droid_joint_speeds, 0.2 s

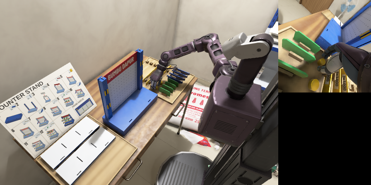R joints 93 73 -121 94 131 -45 -78, 426 -300 32, 0 0 -100, 29 96 0, 33, tips 12 17 104, 20 62 105, 5 62 105, -8 33 55, -18 33 48. Torso joints 572. Base. Camera 172 545 873, 29 -64 -72, -91 -41 0

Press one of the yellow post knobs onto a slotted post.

[0.25, 0.10, 0.05, 0.14, -0.23, -0.21, 0.31, 0.59, 0.000, 0.000, 0.000, 0.000, 0.000, 0.000, 0.000, 0.000, 0.000, 0.000, 0.000, 0.000, 0.005, -0.005, 0.007, 0.000, 0.000, 0.000, 0.00]
